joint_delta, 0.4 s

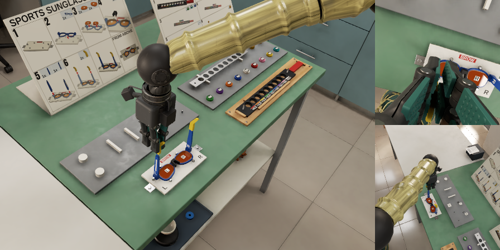R joints 141 32 33 101 -50 -64 51, 749 -231 134, 1 -1 -100, -22 -98 0, 7. Torso joints 529. Camera 446 314 802, 27 -67 -70, -88 -46 10

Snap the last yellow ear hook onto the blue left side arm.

R491502502502492505505493 T499
